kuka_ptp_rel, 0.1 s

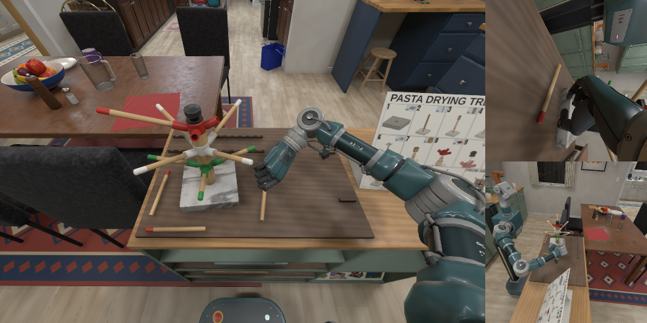R joints 63 45 -69 91 -55 86 46, 460 -54 55, 12 61 -78, -96 28 7, 12, tips 17 28 106, 18 66 107, 6 44 74, -10 40 66, -21 39 59. Torso joints 617. Base. Head 0 50. Camera 131 -3 534, 64 0 -77, 0 -100 0

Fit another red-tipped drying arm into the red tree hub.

PTP_REL {A1 0.93, A2 1.64, A3 -0.76, A4 1.17, A5 0.67, A6 -1.80, A7 6.56}
GRIP(11.8)
